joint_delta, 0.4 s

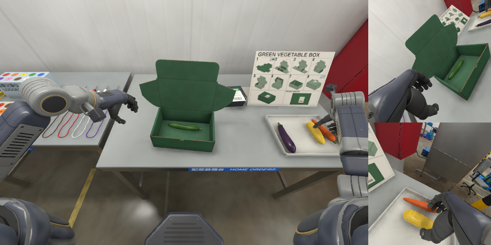R joints 62 64 -53 52 16 -77 75, 520 -666 71, 21 1 -98, -4 -100 -2, 54, tips 15 12 124, 21 81 125, 4 81 125, -13 82 121, -28 84 109. L joints 72 74 -68 117 77 -70 8, 464 207 212, 15 -9 -99, -84 52 -17, 45, tips 15 -17 124, 21 -77 125, 4 -76 125, -13 -77 121, -28 -79 110. Torso joints 513. Base. Head 0 50. Camera 111 0 590, 64 0 -77, 0 -100 0

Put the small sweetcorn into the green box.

R486479474462492553526501t500500500i500500500m500500500r500500500l500500500 L500502502500502499501499t500500500i500500500m500501500r500500500l500500500 T499 B500500500 E500499
